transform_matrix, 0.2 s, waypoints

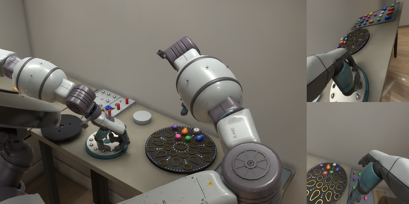R 791 27 279, 0 0 -100, 100 0 0, 119, tips 21 -14 152, 30 130 154, 6 130 155. L 576 259 25, -7 3 -100, -93 37 8, 3, tips 24 -41 133, 27 -74 135, 9 -54 85. Camera 20 -719 962, 51 67 -54, 80 -60 2
right matrix: 0.001 1.000 -0.001 0.791 1.000 -0.001 0.000 0.027 0.000 -0.001 -1.000 0.279; gripper: 0.119; thumb: 0.021 -0.014 0.152; index: 0.030 0.130 0.154; middle: 0.006 0.130 0.155
left matrix: -0.374 -0.925 -0.068 0.576 -0.928 0.372 0.034 0.259 -0.006 0.076 -0.997 0.025; gripper: 0.003; thumb: 0.024 -0.041 0.133; index: 0.027 -0.074 0.135; middle: 0.009 -0.054 0.085

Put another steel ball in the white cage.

left matrix: -0.373 -0.925 -0.068 0.576 -0.928 0.372 0.034 0.259 -0.006 0.076 -0.997 0.025; gripper: 0.009; thumb: 0.024 -0.037 0.133; index: 0.026 -0.079 0.135; middle: 0.009 -0.054 0.091
